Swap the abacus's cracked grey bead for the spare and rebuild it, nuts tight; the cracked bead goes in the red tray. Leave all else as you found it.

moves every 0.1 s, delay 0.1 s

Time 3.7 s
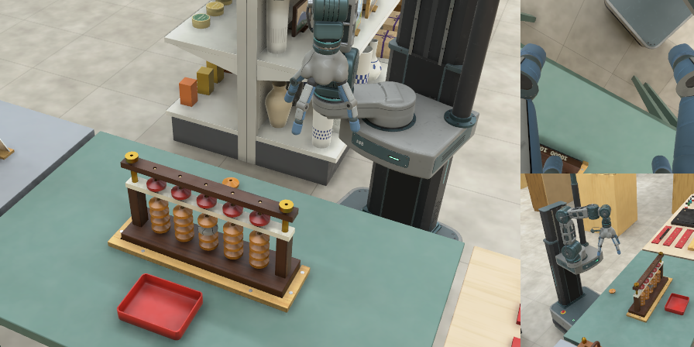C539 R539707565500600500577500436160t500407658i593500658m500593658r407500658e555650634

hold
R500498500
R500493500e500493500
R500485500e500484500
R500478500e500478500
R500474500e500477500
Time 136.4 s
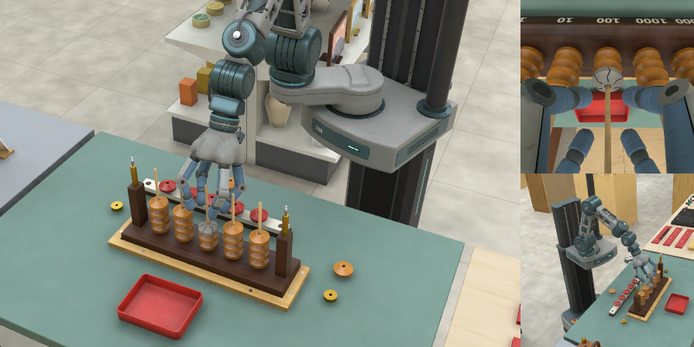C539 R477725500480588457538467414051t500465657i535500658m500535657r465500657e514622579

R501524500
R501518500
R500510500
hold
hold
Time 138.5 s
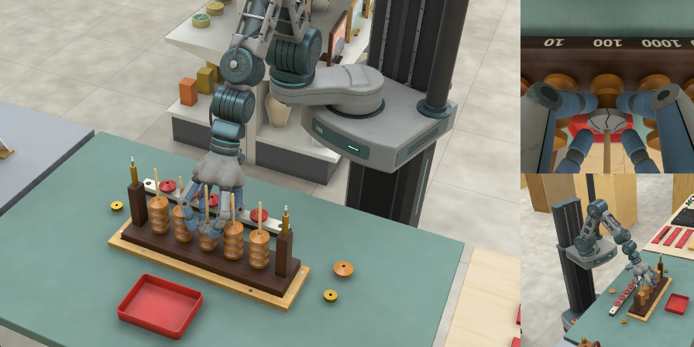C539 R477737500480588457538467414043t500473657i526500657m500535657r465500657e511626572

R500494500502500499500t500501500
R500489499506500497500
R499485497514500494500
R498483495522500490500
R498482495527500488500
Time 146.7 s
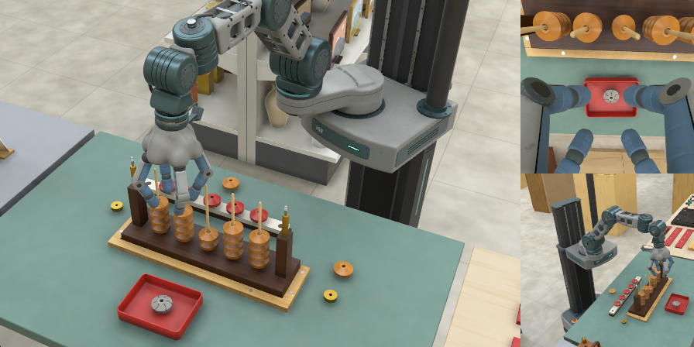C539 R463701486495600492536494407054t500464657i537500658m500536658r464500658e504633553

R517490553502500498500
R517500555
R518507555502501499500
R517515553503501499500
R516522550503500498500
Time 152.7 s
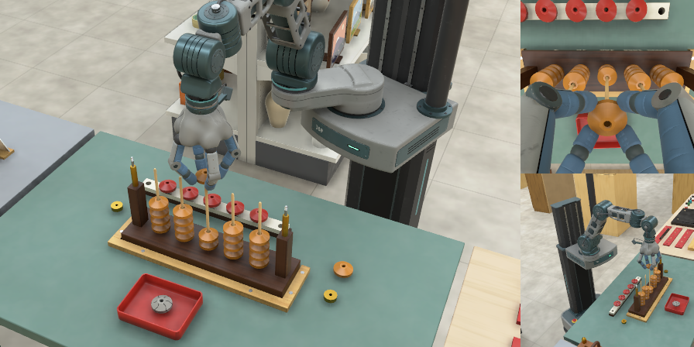C539 R477702500500600500534500406036t500472657i528500658m500527658r473500657e509628563

hold
R500503500
R500508500
R500513500
R500518500
R500525500
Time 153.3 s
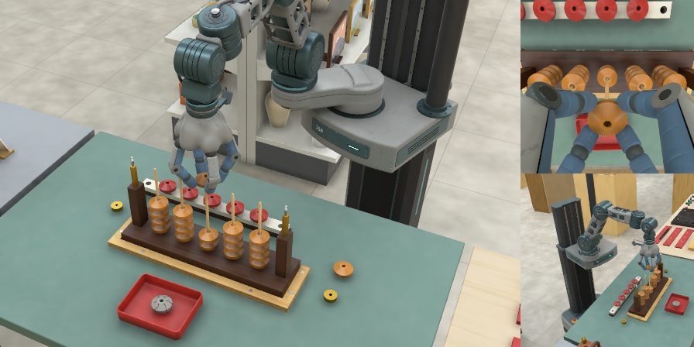C539 R477705500500600500534500406036t500472657i528500658m500527658r473500657e509628563

R500535500e494510495
R500542500
R500544500
R500538500
R500528500
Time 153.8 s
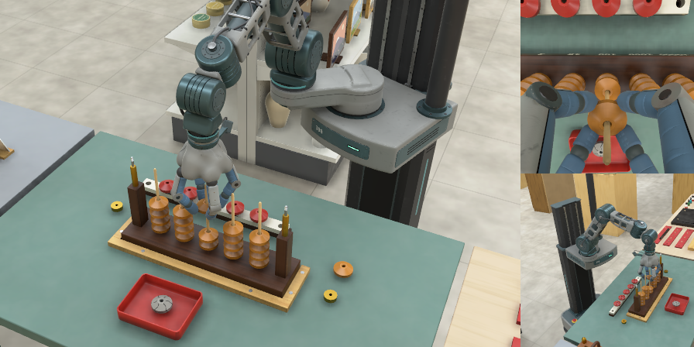C539 R476722500500600500534500406036t500472657i528500657m500527658r473500657e506632560

R500516500
R500506500
hold
R500500500
hold
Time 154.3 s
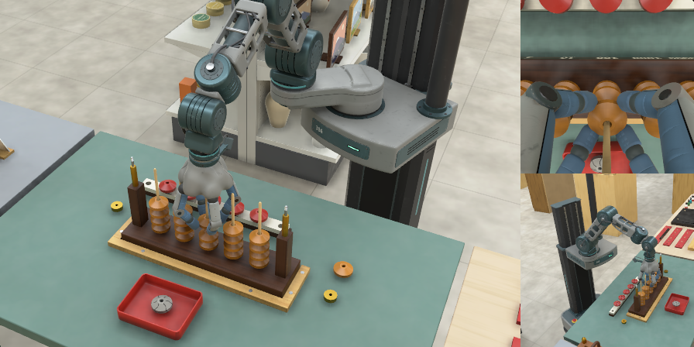C539 R477732500500600500534500406036t500472657i528500657m500527658r473500657e505635558

Rt500503499i493500497m500493497r506500497
Rt500501500i499500500m500501500r499500500
Rt500498500i502500500m500502500r498500500
Rt500496500i504500500m500504500r496500500
Rt500492500i508500500m500509500r492500500
Rt500492500r492500500
Rt500496500i505500500m500506500r494500500
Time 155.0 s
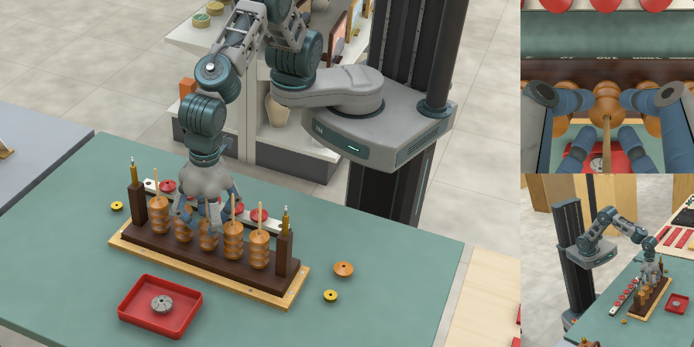C539 R477732499500600500534500406044t500468657i532500658m500531658r469500657e505635558

Rm500502500r498500500
hold
hold
R500492500
R500479500
R500465500
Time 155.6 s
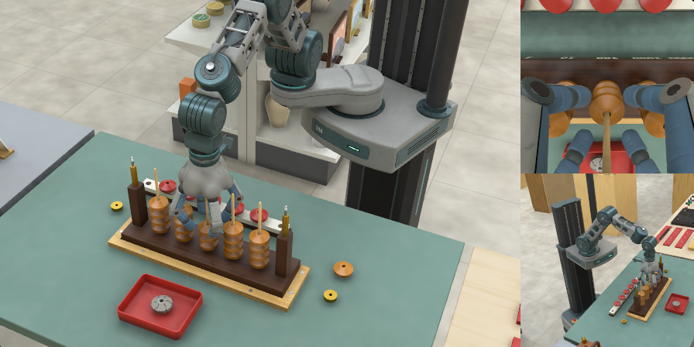C539 R477731499500600500534500406054t500464657i537500658m500537658r464500658e505634558

R500453500
R500447500
R500445500
R508451499
R523462496
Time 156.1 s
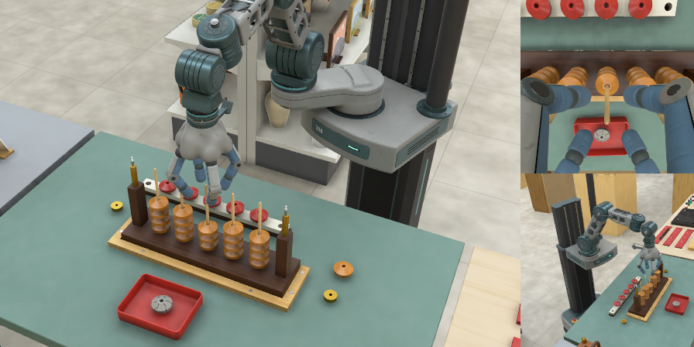C539 R477707499500600499534499406054t500464657i537500658m500537658r464500658e509628563

R539476493
R549489492
R553497492
R555500491
R555501491
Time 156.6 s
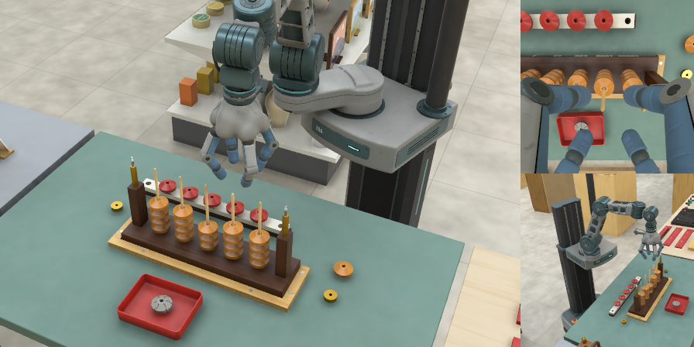C539 R497696496500600500534500406054t500464657i537500658m500537658r464500658e518624565

R555501491
R554502492e513500495
R553506492
R550514492
R548524492
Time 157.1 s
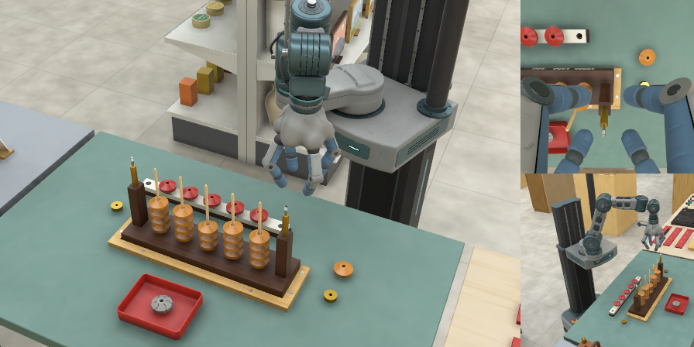C539 R525697492499600500534500406054t500464657i537500658m500537658r464500658e527623563

R541534493
R531543495
R523549496
R516552498
R510553499
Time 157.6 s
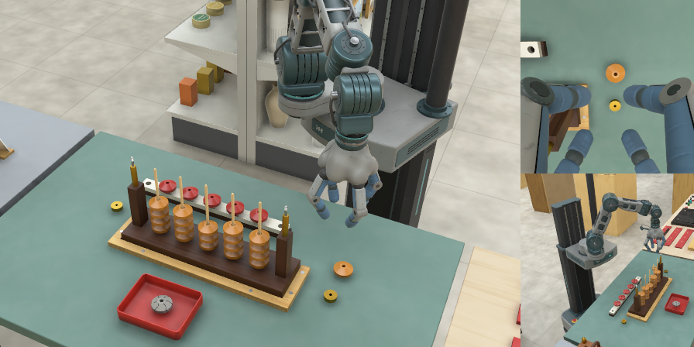C539 R545716488500600500534500406054t500464657i537500658m500537658r464500658e534626555

R506553499
R503548499
R500537500
R499522501
R499509500
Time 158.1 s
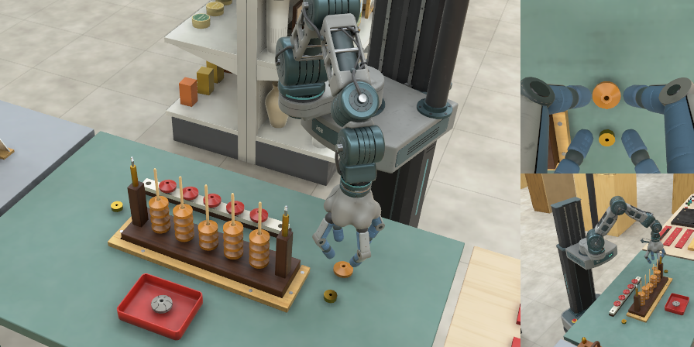C539 R549741488500600500534500406054t500464657i537500658m500537658r464500658e537633544

hold
hold
hold
hold
R500513500
R499526501
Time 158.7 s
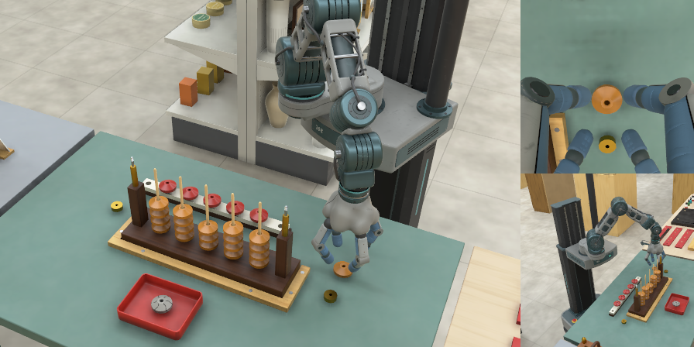C539 R549744488500600500534500406054t500464657i537500658m500537658r464500658e537633543

R499529501
R500522500
R500511500
R500503500
hold
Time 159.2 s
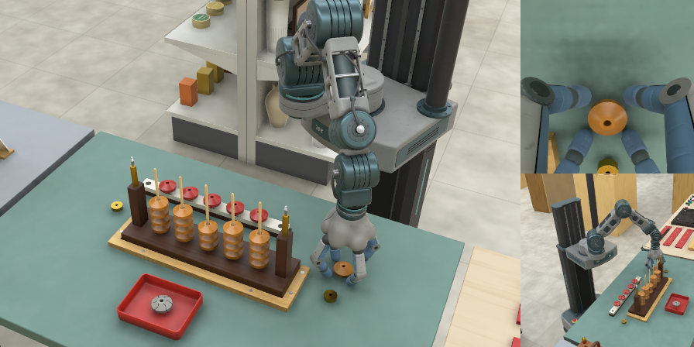C539 R549755488500600500534500406054t500464657i537500658m500537658r464500658e538638537

hold
Rt500504501i494500500m500494500r505500500
hold
Rt500504501m500494500r505500500
Rt500506500i494500500m500494500r505500500
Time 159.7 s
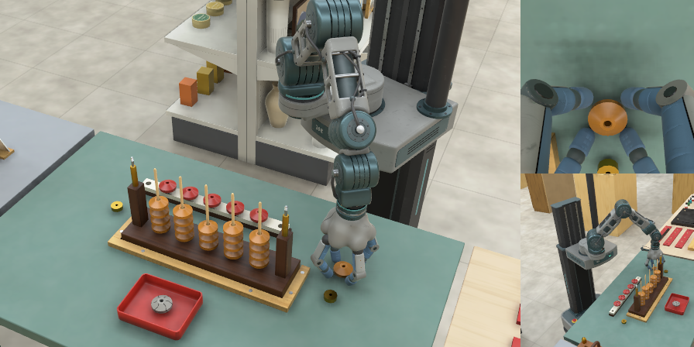C539 R549755488500600500534500406046t500467658i532500658m500532658r467500657e538638538

Rt500506500i494500500m500494500r505500500
Rt500506500i494500500m500494500r505500500
Rt500501500i499500500m500499500r502500500
Rt500504498i495500497m500494497r505500498
Rt500507496i490500495m500489495r510500496
Rt500509496i486500494m500486494r513500495
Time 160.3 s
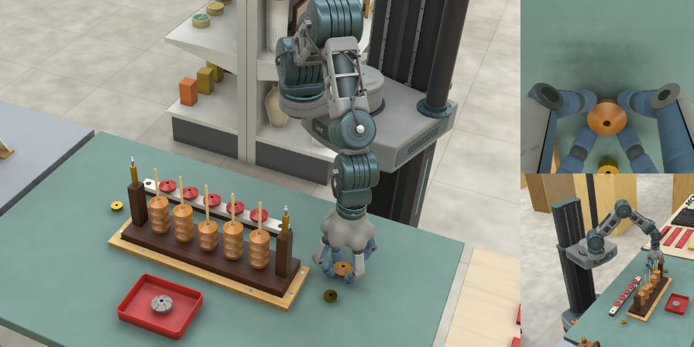C539 R549755488500600500534500406038t500472658i528500658m500528658r471500658e538638538

R500498500r512500495
R500486500
R500471500i488500495e496488516
R499456500e494484522
R497447501
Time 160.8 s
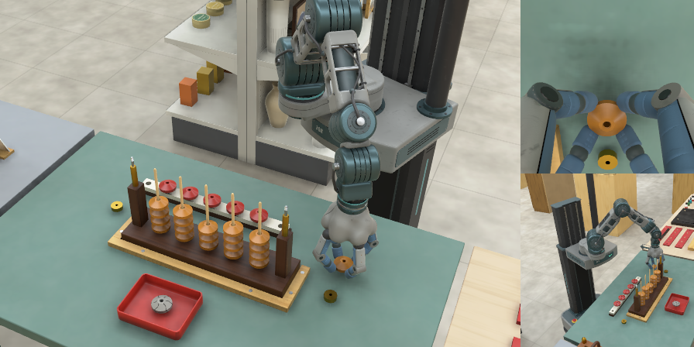C539 R549749488500600500534500406036t500473657i527500657m500527658r472500657e537636541

R495444501
R493443501
R490443501
R486445502
R479449503
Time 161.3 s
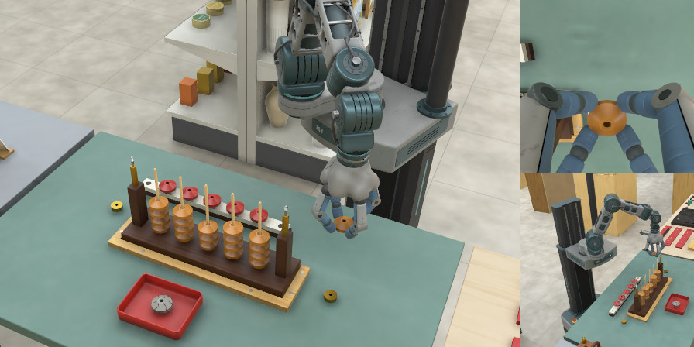C539 R545720488500600499534499406036t500473657i527500657m500527658r472500657e534626554

R470454504
R459465506
R451477508
R446489509
R444496509
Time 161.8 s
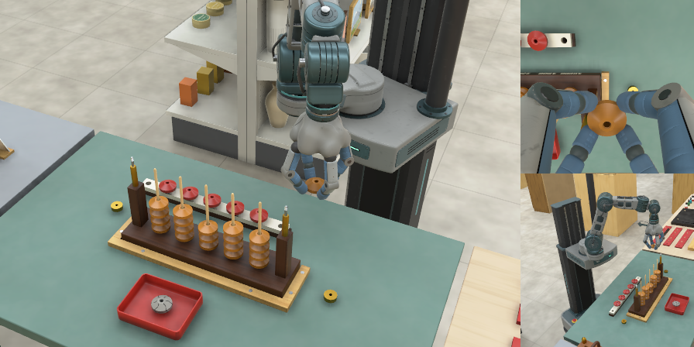C539 R528699491500600500534499406036t500473657i527500657m500527658r472500657e527622563

R443500509
R443500509
R444500509
R444500508
R446502508
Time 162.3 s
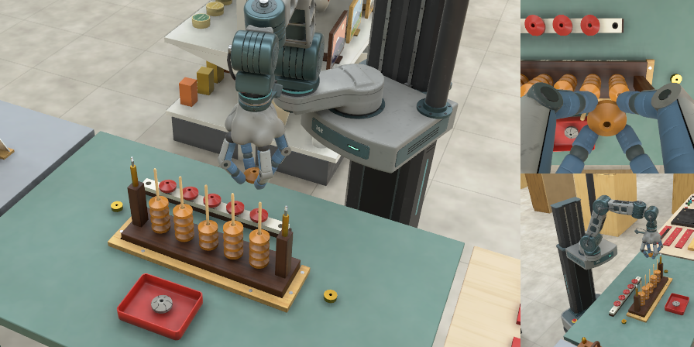C539 R498698496501600500534500406036t500473657i527500657m500527658r472500657e518624565

R451504508e479510498
R467509506
R482512503
R494509500
hold
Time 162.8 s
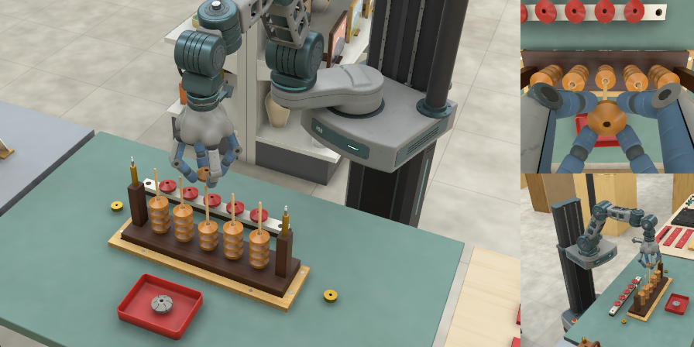C539 R477701500501600500534500406036t500473657i527500657m500527658r472500657e509628564

hold
hold
R501505500
R500510501
R500515501
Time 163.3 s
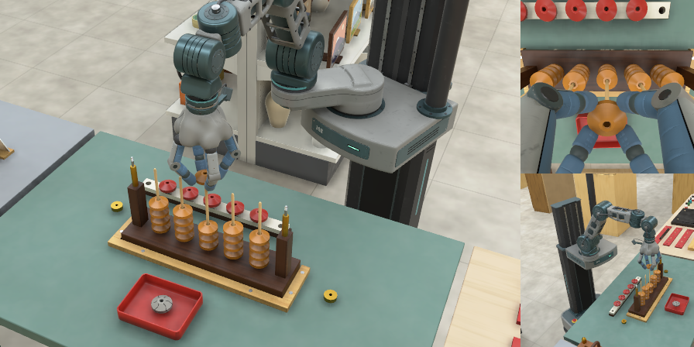C539 R477702500500600500534500406036t500473657i527500657m500527658r472500657e509628564

R500520500
R500529500
R500537500
R500542500
R500541500
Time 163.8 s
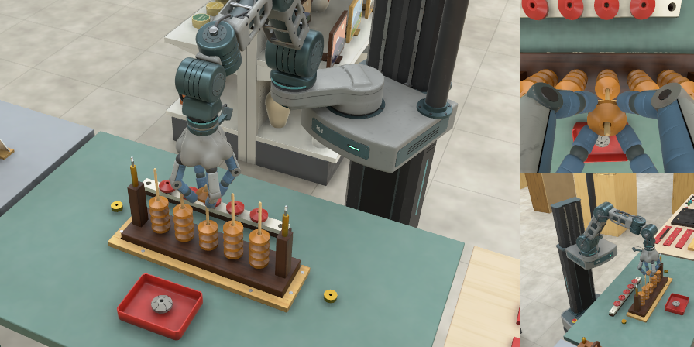C539 R477716500500600500534500406036t500473657i527500657m500527658r472500657e507630562

R500532501
R500521501r512500494
R500511500
hold
hold
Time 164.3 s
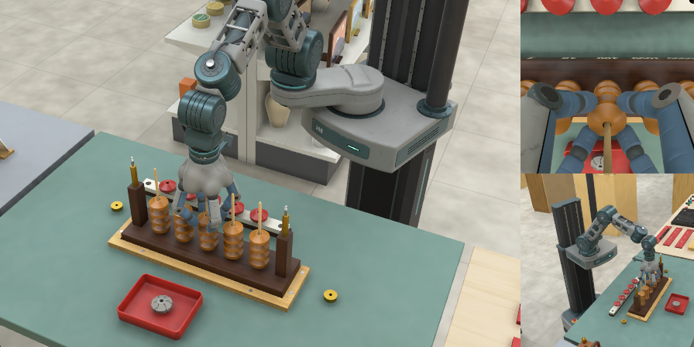C539 R477731500500600500534500406036t500473657i527500657m500527658r472500657e505634558

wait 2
Rt500506498i491500497m500490496r509500497
Rt500502499i497500499m500496499r503500499
Rt500499500i501500500m500501500r499500500
Rt500497500i503500500m500503500r497500500
Rt500495500i505500500m500505500r495500500
Rt500492500i509500500m500509500r491500500
Ri507500500m500507500r494500500
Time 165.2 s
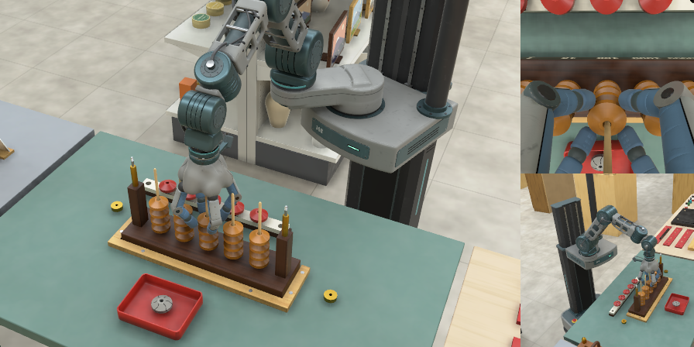C539 R476731500500600500534500406043t500469657i531500657m500531658r468500657e505634558

Rt500496500i504500500
R500497500t500499500
R500485500
R500471500
R501456501
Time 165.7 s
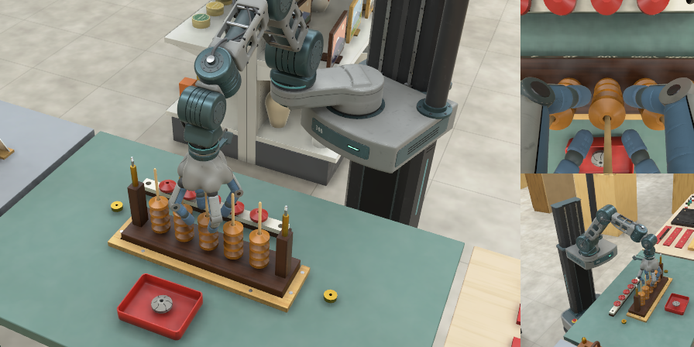C539 R476727500500600500534500406055t500463657i536500658m500537658r463500657e506633559

R500447500
R500443501
R500445504
R500460522
R500479541
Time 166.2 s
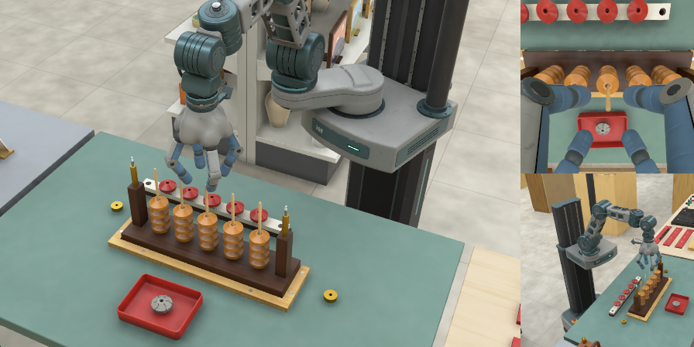C539 R477702501500600499534500406055t500463657i536500658m500537658r463500657e509627565

R499502551
R500520549
R500536540e500497530
R500545533e496501520
R500551528
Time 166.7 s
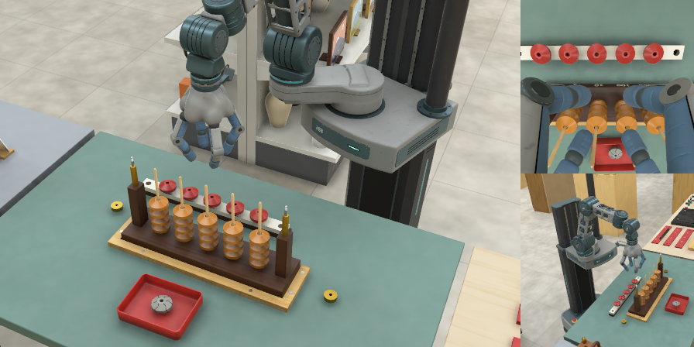C539 R477705523500600499534500406055t500463657i536500658m500537658r463500657e512622584

R500552523
R500553518500499500500
R500552515
R500544509
R500532503
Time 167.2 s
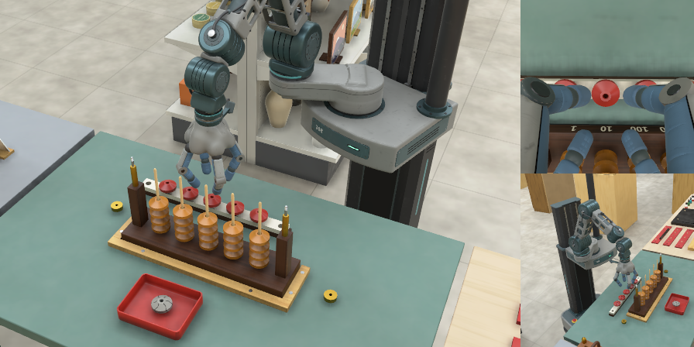C539 R477735535500600500535500406055t500463657i536500658m500537658r463500657e508625584

R500516500
R500505500
hold
hold
R499513500
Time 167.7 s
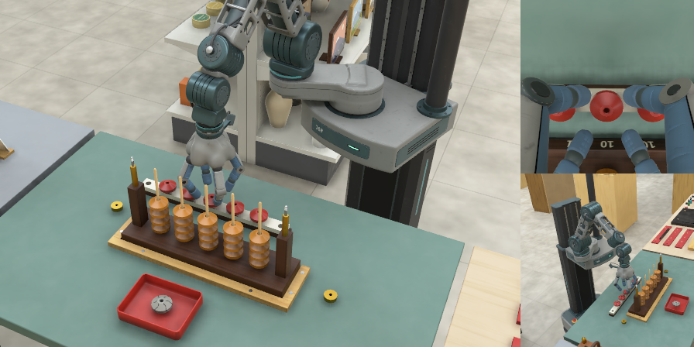C539 R477742536500600500535500406055t500463657i536500658m500537658r463500657e505627580

R499525500
R499528500
R500521500
R500511501
R500504500
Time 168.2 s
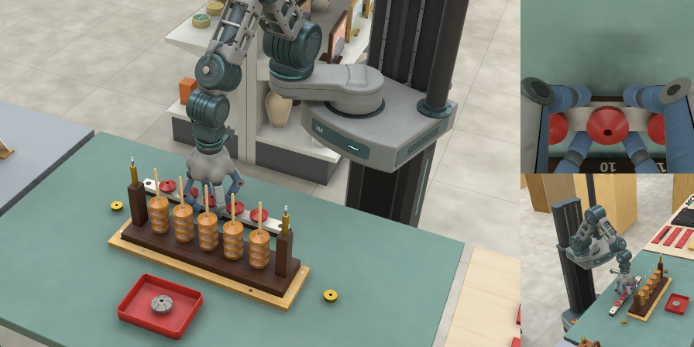C539 R477752536500600500535500406055t500463657i536500658m500537658r463500657e502631575

hold
hold
R500499500t500505500i495500500m500494500r504500501
hold
Rt500505500i495500500m500494500
Rt500501500i495500500m500499500r505500500
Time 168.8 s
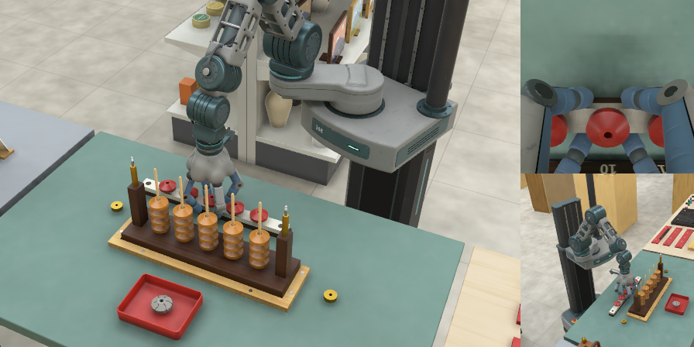C539 R476753536500600500535500406047t500467658i533500658m500533658r466500658e502632574

Rt500502499i497500499m500495498r504500499
Rt500506498i491500497m500489496r509500497
Rt500510496i486500494m500483493r514500494
Rt500510496i484500493m500483493r516500493
R500498500m500484494r515500494
R500489500i485500494
R500478499
R500465497
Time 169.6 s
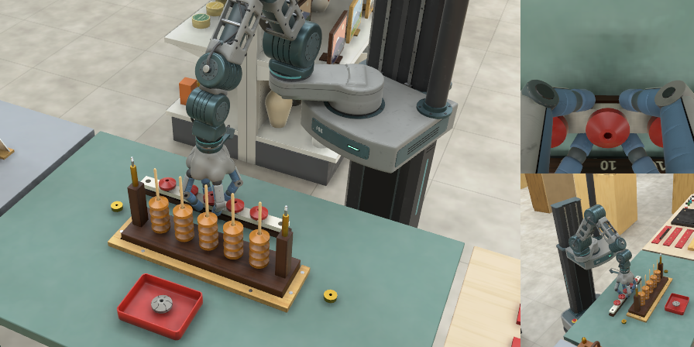C539 R476750536500600500535500406043t500469656i531500657m500531657r469500657e502631575

R500457494
R500453490
R501452487
R500452484
R500453484
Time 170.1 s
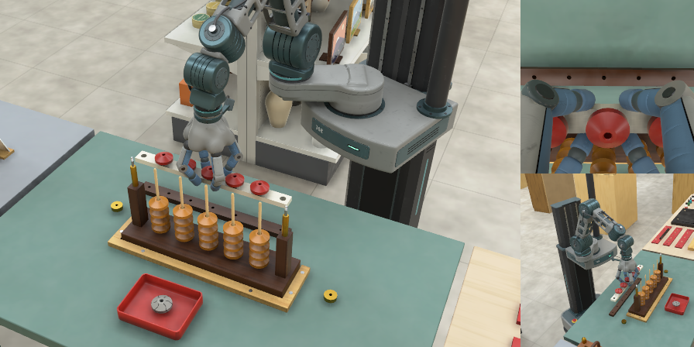C539 R476726531500600500535500406043t500469656i531500657m500531657r469500657e509624583

R500454483
R500454481
R500456477
R500461472501501500500
R500471464e495507474
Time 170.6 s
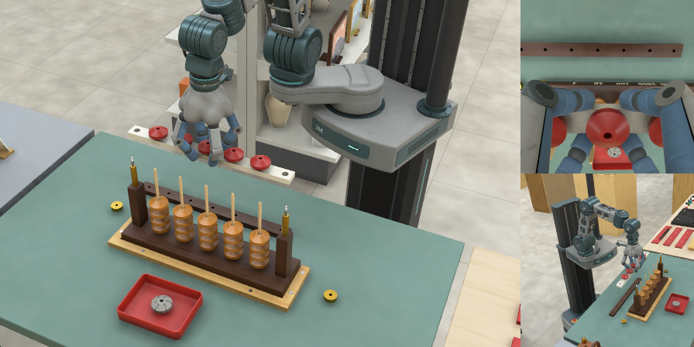C539 R476702521500600500535500406043t500469656i531500657m500531657r469500657e512622583

R501483458
R501497458
R500508463
R500514477
R500514491
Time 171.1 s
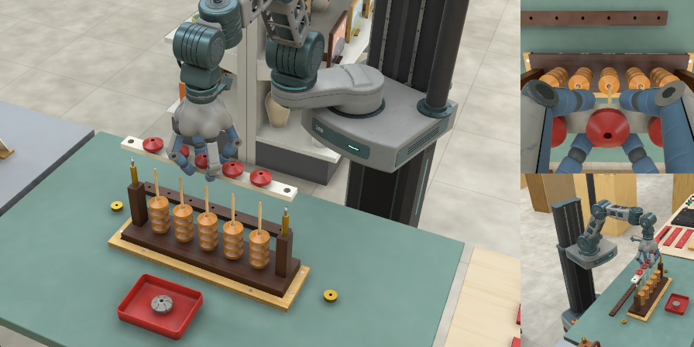C539 R477699501500600501534501406043t500469656i531500657m500531657r469500657e509627566

R500508499
R500503500499500500500
hold
hold
hold
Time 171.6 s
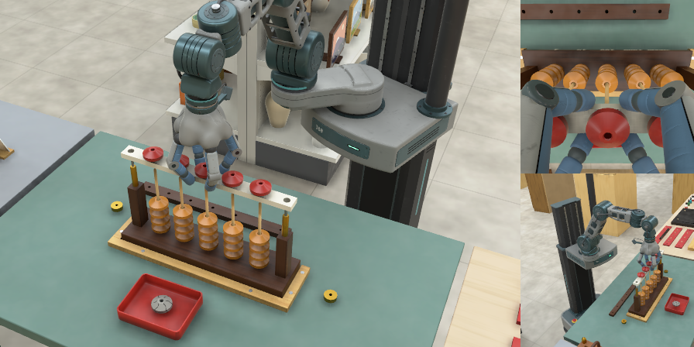C539 R476702500500600500534500406043t500469656i531500657m500531657r469500657e509628563

hold
R500502501
R500506502499500500500
R500510501
R500512501
R500513500
